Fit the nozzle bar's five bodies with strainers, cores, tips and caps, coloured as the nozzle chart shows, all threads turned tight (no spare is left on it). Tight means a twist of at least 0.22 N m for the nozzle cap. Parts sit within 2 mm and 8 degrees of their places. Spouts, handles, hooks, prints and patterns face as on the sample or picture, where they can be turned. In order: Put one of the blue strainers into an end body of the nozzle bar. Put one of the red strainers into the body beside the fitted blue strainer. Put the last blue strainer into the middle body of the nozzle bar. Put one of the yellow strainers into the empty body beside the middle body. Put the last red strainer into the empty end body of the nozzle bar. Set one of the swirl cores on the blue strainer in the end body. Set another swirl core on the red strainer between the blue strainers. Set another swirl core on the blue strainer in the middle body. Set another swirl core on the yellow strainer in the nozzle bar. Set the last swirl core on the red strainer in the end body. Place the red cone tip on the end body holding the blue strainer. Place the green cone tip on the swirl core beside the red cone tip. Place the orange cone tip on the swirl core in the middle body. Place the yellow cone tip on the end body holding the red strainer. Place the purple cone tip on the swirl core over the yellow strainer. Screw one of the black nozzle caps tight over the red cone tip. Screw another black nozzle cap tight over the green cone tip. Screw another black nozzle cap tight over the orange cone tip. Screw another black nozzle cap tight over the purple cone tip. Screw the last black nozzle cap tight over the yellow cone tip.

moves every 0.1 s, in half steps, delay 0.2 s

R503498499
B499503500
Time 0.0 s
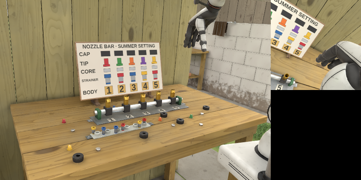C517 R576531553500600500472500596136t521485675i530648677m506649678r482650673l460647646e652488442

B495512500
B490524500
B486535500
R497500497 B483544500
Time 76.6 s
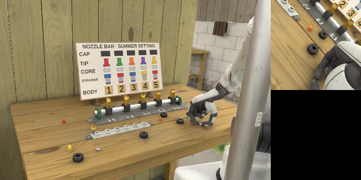C517 R584620509505600495424507565002t525549655i526582657m509561605r486557594l470556585e593488416

Rt500503498i500497498m500500497r500500498l500500498
Rt501504497i501496497m500499495r500500496l500500496
Rl501500496
Rt501505498i501495498m500500495r500500496l501501496
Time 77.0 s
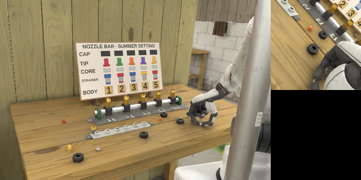C517 R584620509505600495424507565002t524549655i526582657m509561604r486557593l470556584e593488416

R500492500m500500495r500500496l501501496
R500482500r500500496
R495468502m500500496r499501496l500501497
R484456506m500500496r499501496l500501497
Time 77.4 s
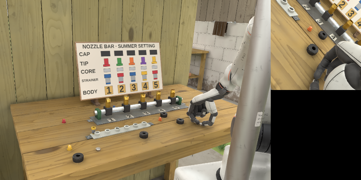C517 R584619509505600495424507565001t525549655i526581657m509561597r486557587l470557578e593488416

R460450522
R436450533m500501496r500501496l500501497
R422452541
R417450543
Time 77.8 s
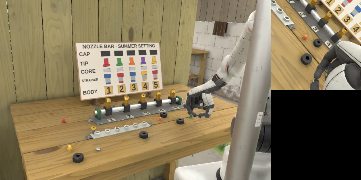C517 R578609512505600496424507565001t525549655i526581657m509561593r486558583l470558575e592487411

R418452543m500502498r500502499l500501499
R418452545
R416452544
R417450543t500505498r499502499
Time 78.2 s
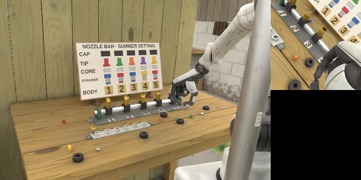C517 R558598523506600495424508565003t525549655i526581657m509563589r486560580l469560573e592488415

R419452542
R418452543
R418452545
R418456543
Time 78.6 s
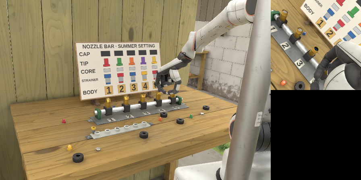C517 R541588532506600495424508565003t525549655i526581657m509564589r486561580l469560573e590488421

R419476542
R424496541
R440510533
R457510523
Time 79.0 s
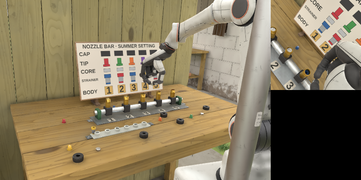C517 R521582543506600495424508565003t524549655i526581657m509564589r485561580l469560573e582491435

R481506509
R497502501
hold
R503498499501500503500
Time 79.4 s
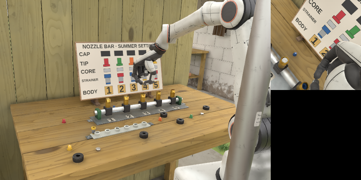C517 R515584546506600495424508565003t524549655i526581657m509564589r485561580l469560573e580493439

hold
hold
hold
hold
R505496498
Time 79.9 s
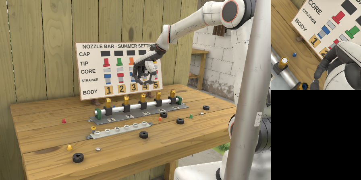C517 R515584546505600496424506565003t524549655i526581657m509564589r485561580l469560573e580493439

hold
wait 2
R501508494
R498520490
R498530490
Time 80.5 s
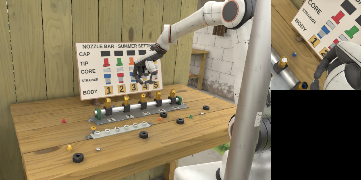C517 R515583546505600496424506565003t524549655i526581657m509564589r485561580l469560573e580493438

R499534493
R500532496
R501528498
R503522499
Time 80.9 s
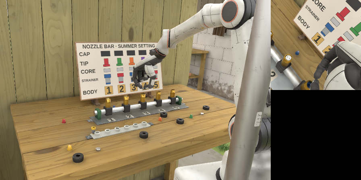C517 R515591545505600495424507565003t524549655i526581657m509564589r485561580l469560573e579493439

R503516499t500504498i500496498
R501508498t500501499i500499499
Rt500499500i500501500
Rt500499500i500502500
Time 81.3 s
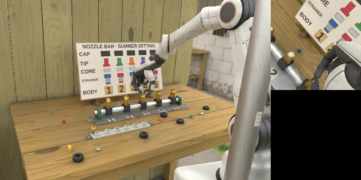C517 R514595545505600495424506565003t524548655i526581657m509564589r485561580l469560573e579494440

Rt500498500i500503500
Rt500497500i500503500
Rt500499500i500503500m500499504r500499502l500499502
Rm500498509r500500505l501497507
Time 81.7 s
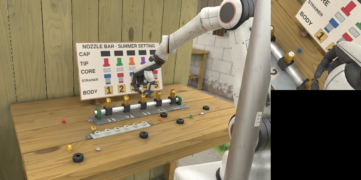C517 R514596545505600496424506565005t524547655i526584657m509564589r485561580l469560573e579494440

Rt500501500m500497511r500499507l500498505
Ri499500500m499499510r501495507l501498507
Rm499500507r500496506l501499505
R503496497t500498500i499503500m500500503r500498505l502498504
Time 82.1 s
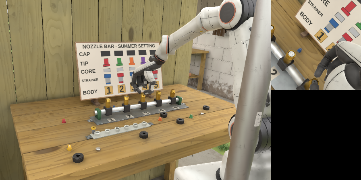C517 R514596545505600496424506565006t524547655i526586657m509561599r486560586l469557578e579494440

R507478499t500497500m500501503r500500503l501499503
R516460498r500500503
R546464498500504500500i500501500
R581480500500506500500r500501502l500500501
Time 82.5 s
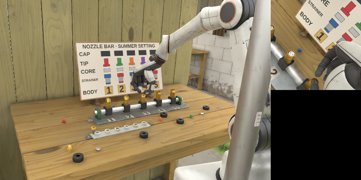C517 R515594544505600495424506565008t524545655i525588657m509561604r486557591l470555583e579494440

R600492501500506500500
R607496500498506499500
R607502498498508499500
R607508500498508499500
